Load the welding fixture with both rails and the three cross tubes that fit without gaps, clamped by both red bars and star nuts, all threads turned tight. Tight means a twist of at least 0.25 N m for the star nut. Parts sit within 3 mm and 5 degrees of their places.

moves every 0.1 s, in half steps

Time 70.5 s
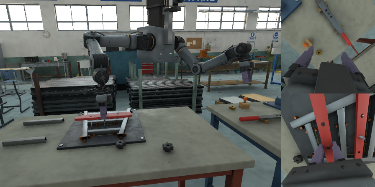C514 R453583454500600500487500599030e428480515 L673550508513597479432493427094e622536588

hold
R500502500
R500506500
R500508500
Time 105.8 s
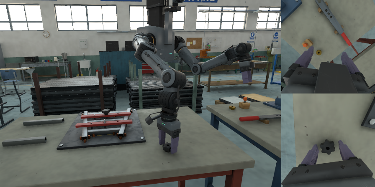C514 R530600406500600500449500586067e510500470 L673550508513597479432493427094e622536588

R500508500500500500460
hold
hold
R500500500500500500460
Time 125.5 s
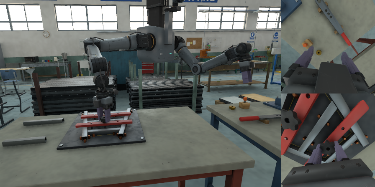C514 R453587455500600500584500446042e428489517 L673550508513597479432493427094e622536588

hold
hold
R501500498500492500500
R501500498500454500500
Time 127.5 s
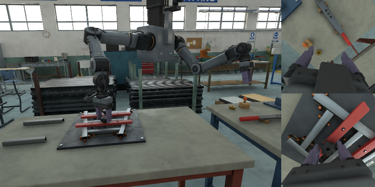C514 R453587455500600500409500542058e431474510 L673550508513597479432493427094e622535588

R500500500500390500500
R500498500500390500500e505488496
R500500500500400500500
R500500500500440500500
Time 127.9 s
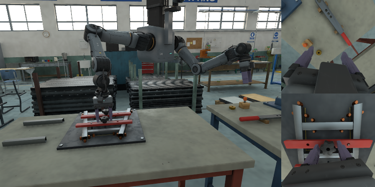C514 R453588455500600500407500462058e433471509 L673550508513597479432493427094e622536588

R500500500500480500500
R500500500
R500500500500500500500
R498500499500500500460
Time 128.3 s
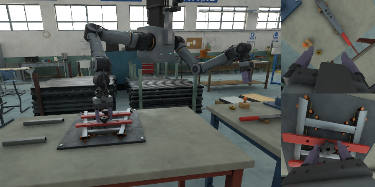C514 R453587455500600500411500454058e433470508 L673550508513597479432493427094e622536588

R498500499500500500460
R500500500500500500460
hold
hold
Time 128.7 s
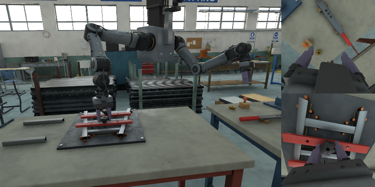C514 R453587455500600500411500453042e433470508 L673550508513597479432493427094e622536588

R500500500500500500460
R498500499500500500490
R498500499500500500490
R498500499500508500490
R498500499500546500500
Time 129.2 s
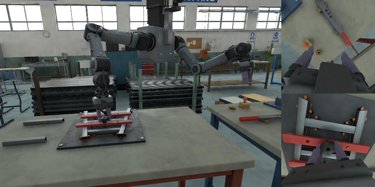C514 R453587455500600500411500454042e433470508 L673550508513597479432493427094e622536588

R498500499500586500500e493514508
R498500499500602500500
R498500499500606500500
R498500499500606500500e492516509
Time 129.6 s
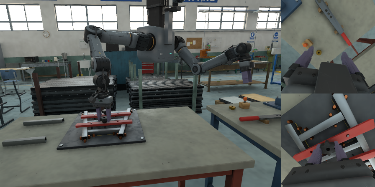C514 R453588455500600500404500526042e432473510 L673550508513597479432493427094e622536588

R498500499500604500500
R498500499500604500500
R498500499500606500500e496518507
R498500499500606500500
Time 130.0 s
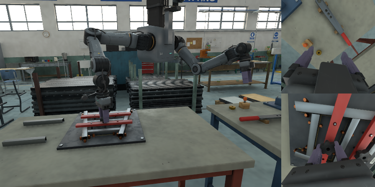C514 R453588455500600500453500588042e430477512 L673550508513597479432493427094e622536588

R498500499500606500500
R498500499500606500500e497516505
R498500499500604500500
R498500499500604500500e495522509
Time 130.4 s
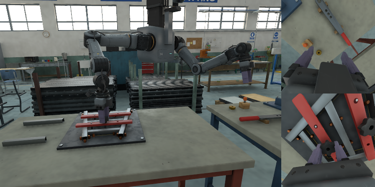C514 R453588455500600500531500595042e429480513 L673550508513597479432493427094e622536588

R497500501500606500500
R497500501500606500500
R498500499500604500500
R498500499500600500500e497522505
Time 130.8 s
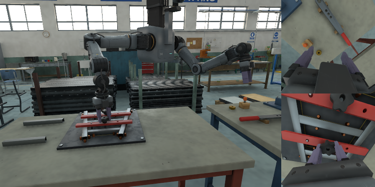C514 R453588455500600500585500552042e429483515 L673550508513597479432493427094e622536588

R498500499500592500500
R497500501500578500500
R497500501502566501500
R497500501502554501500
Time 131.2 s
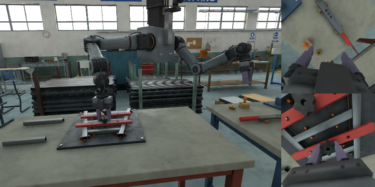C514 R453588455500600500599500484042e428486516 L673550508513597479432493427094e622536588

R500500500500544500500e500512500
R500500500500532500500
R500500500500520500500
R498500499500512500500
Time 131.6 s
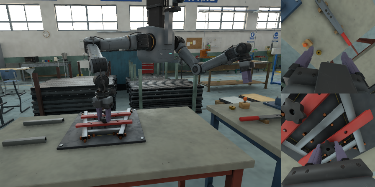C514 R453588455500600500593500464042e428488516 L673550508513597479432493427094e622536588

hold
hold
R500500500500506500528
hold
hold
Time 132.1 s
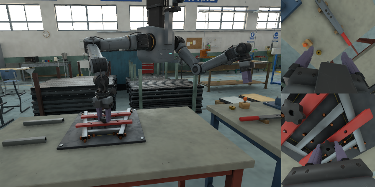C514 R453588455500600500593500462042e428488516 L673550508513597479432493427094e622536588

hold
hold
hold
R500500500
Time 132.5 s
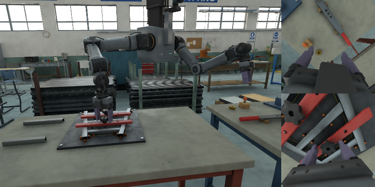C514 R453588455500600500592500461070e428488516 L673550508513597479432493427094e622536588

hold
R500488500
R500468500
R500442500e494472510
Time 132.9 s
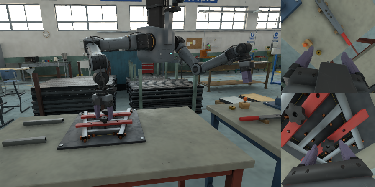C514 R453584455500600500592500460070e427487517 L673550508513597479432493427094e622536588

R497416501e496450507 Le498498499
R498400499e497438510
R500396500e499436509
R502410501e503440507
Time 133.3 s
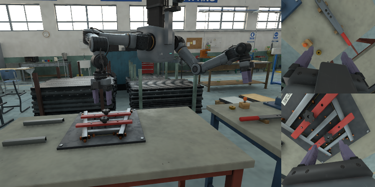C514 R452561455500600499592500460070e426475520 L673550508513597479432493427094e622536588

R501436498e506450501
R501464498e505470499
R500486500
hold
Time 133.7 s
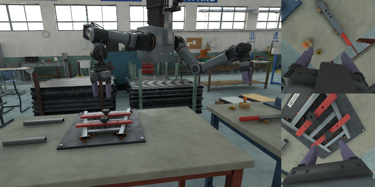C514 R453554455500600500592500460070e427468521 L673550508513597479432493427094e622536588

hold
R500500500
hold
hold
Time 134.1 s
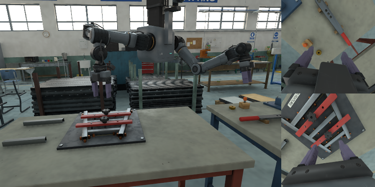C514 R453554455500600500592500460070e427468521 L673550508513597479432493427094e622536588

hold
hold
hold
hold
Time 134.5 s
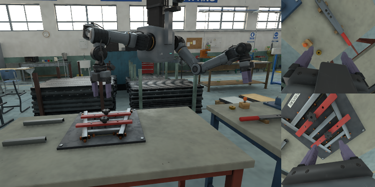C514 R453554455500600500592500460070e427468521 L673550508513597479432493427094e622536588

done
